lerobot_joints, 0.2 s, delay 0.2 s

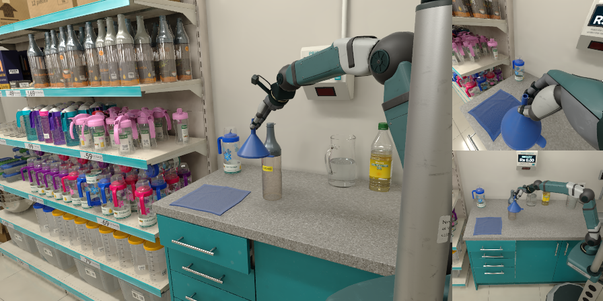R joints -11 16 86 28 51, 701 159 1243, 28 53 -80, 89 -46 0, 10, tips 15 34 124, 21 59 126, 4 59 125. Torso joints 638. Camera -354 455 1449, 95 -17 -26, -20 -98 -6
{"j1.pos": -10.8, "j2.pos": 16.3, "j3.pos": 85.5, "j4.pos": 27.8, "j5.pos": 51.0, "grip.pos": 10, "thumb_x.pos": 15.1, "thumb_y.pos": 34.1, "thumb_z.pos": 124.0, "index_x.pos": 20.9, "index_y.pos": 58.6, "index_z.pos": 125.7, "middle_x.pos": 4.0, "middle_y.pos": 58.9, "middle_z.pos": 125.1, "t1.pos": 638.4}

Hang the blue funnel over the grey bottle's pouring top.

{"j1.pos": -10.4, "j2.pos": 16.7, "j3.pos": 77.3, "j4.pos": 35.2, "j5.pos": 50.3, "grip.pos": 0, "thumb_x.pos": 16.3, "thumb_y.pos": 46.3, "thumb_z.pos": 120.1, "index_x.pos": 20.7, "index_y.pos": 49.8, "index_z.pos": 122.6, "middle_x.pos": 4.3, "middle_y.pos": 54.8, "middle_z.pos": 123.3, "t1.pos": 638.4}
